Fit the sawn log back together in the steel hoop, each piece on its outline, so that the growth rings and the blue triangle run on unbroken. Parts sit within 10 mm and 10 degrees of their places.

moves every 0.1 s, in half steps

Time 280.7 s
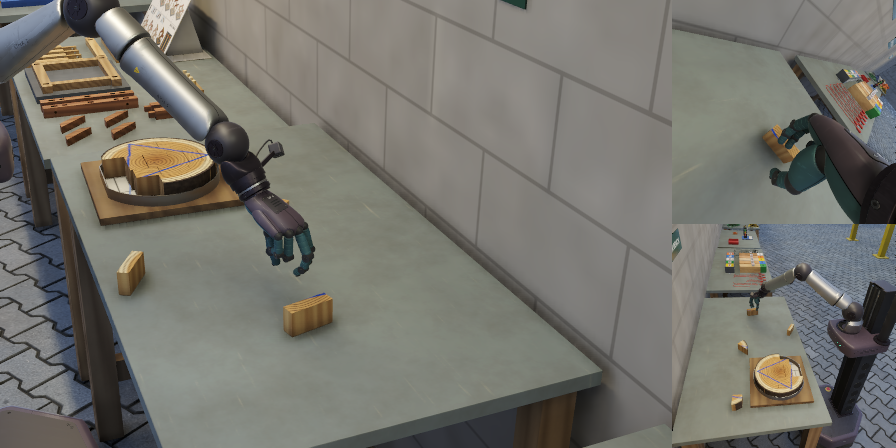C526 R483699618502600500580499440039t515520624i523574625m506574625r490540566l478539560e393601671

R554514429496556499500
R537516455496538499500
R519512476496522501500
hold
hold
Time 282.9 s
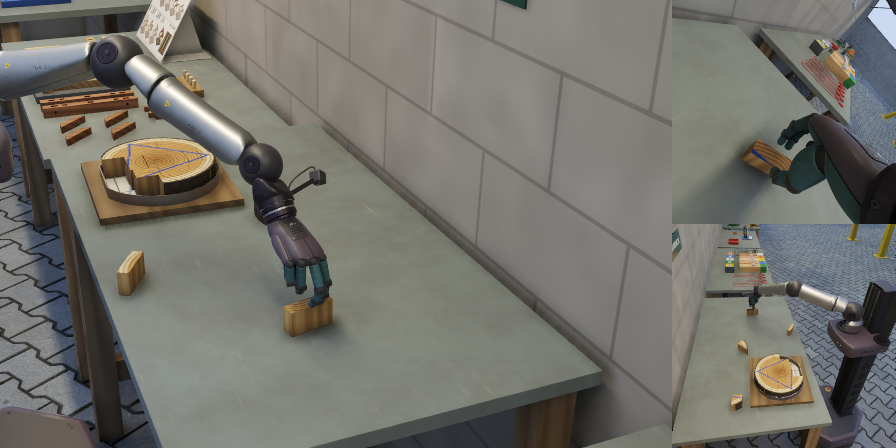C526 R491707607502600498560497420033t515523624i523571625m506571625r490540566l478539560e401624672

R498530500t500503500i500496500m500496500
R498520500t500503500i500496500m500496500
Ri500496500m500496500
Rt500503500i500496500m500496500
Rt500499500i500496500m500496500
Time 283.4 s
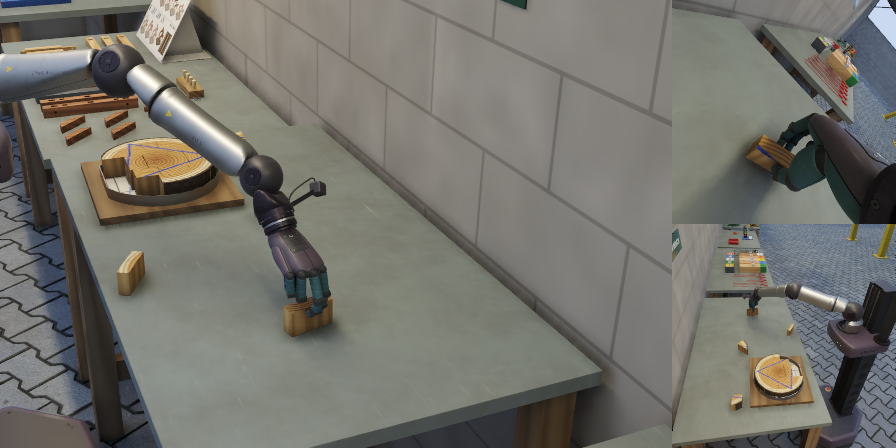C526 R491712607502600498560497420025t515526624i523566625m506566625r490540566l478539560e401627671

Ri501500500m500501500
Rt500509498i500497499m500497499r500500499l501500498
Rt502521495i499493498m500493497r500500497
Rt502526492i498489496m499489495l501500497
Rt502523492i498488496m499489495r500500497
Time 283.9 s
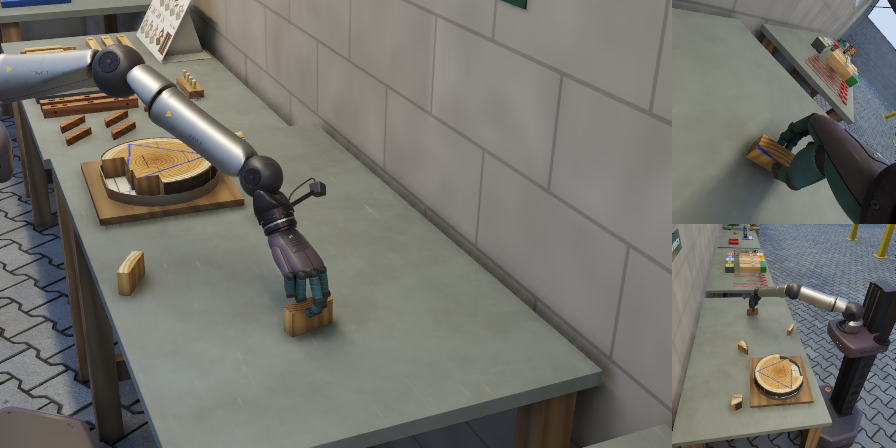C526 R491712607502600498560497420021t515528624i523565625m506565625r490540564l479539557e401627671

R498496502t502523492i498486496m499487495r500500497l501500497
R498484502r500500497
R495468503r500500497l500500498
R486444514500504500500r500500497l500500498
R472424530500512500500
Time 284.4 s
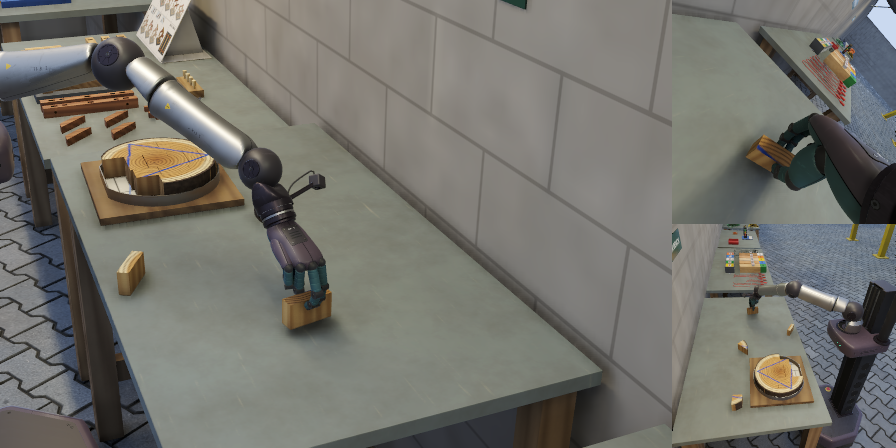C526 R490707608502600498560497420021t515528624i523564625m506564625r490540559l479540554e401624673

R447412563500524500500t502524492r500501497l500501498
R423412592500534500500
R403424616500544500500
R390440626500548502500r500501499l500501499
R385462632502552502500
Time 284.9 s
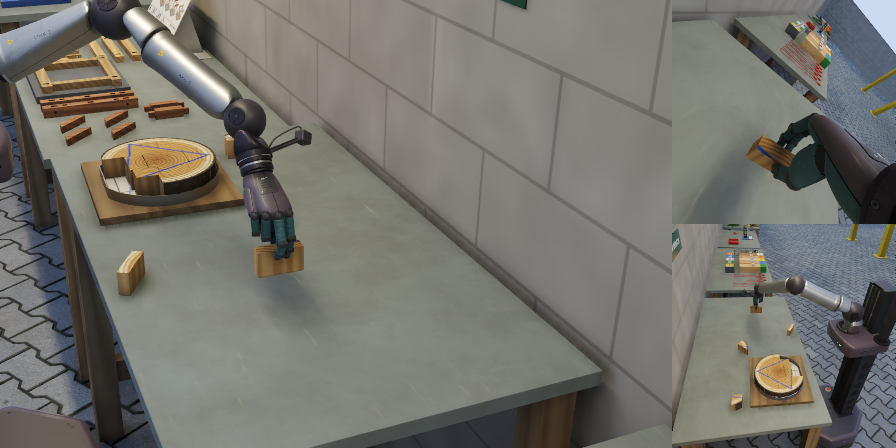C526 R477694625502600498541497409021t515528624i523564625m506564625r490541557l479541552e396607697

R383478633500552502500
R383488633500552500500r499501499l500501499
R383494633500552502500
R385496634500552502500
R385498634500552502500
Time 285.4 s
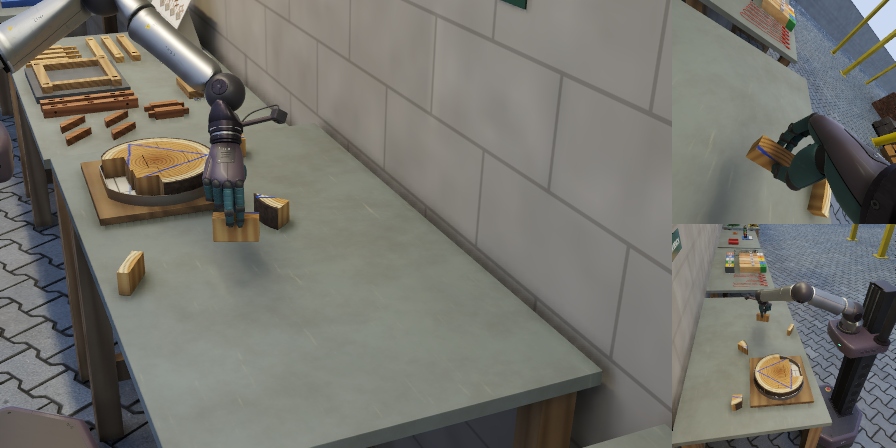C526 R453691654501600498504498400021t515528624i523564625m506564625r490542556l478542551e383602725

R385498636500552502500
R385498636500552502500
R385498636500552502500
R387498634500552502500e416504579
R387500634500552502500
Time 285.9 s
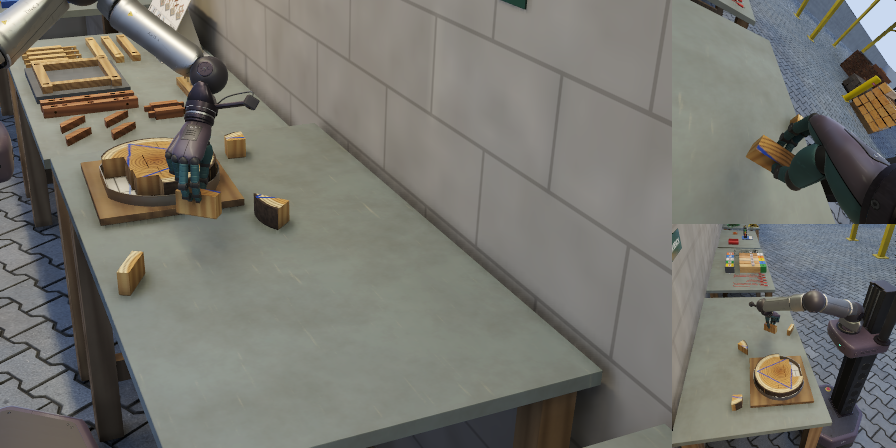C526 R431691681500600498470498405021t515528624i523564625m506564625r490542556l478542551e367601744

R387500634500552502500
R385500634500552502500
R385500634500552502500
R385500634502552502500
R387498634502552502500
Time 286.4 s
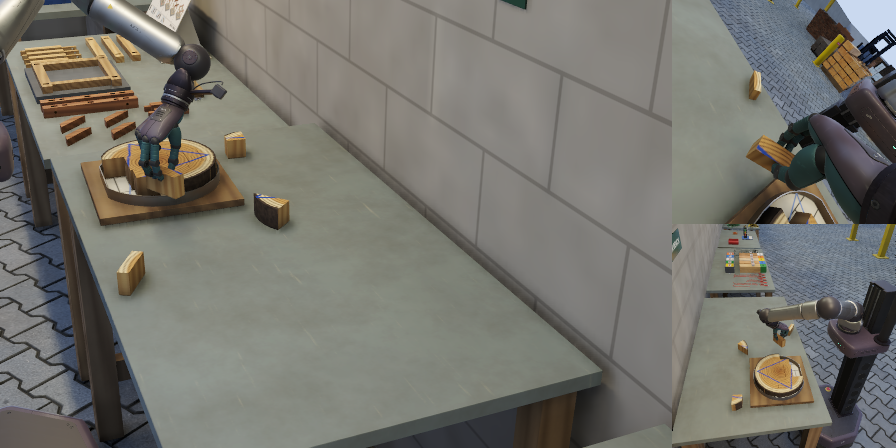C526 R411691705499600498442498419021t515528624i523564625m506564625r490542556l478542551e350600754

R387498634502552502500
R387498634500552502500
R387500634500554502500t501524492r500501500e422494522
R387500632502552502500
R397498621502548502500
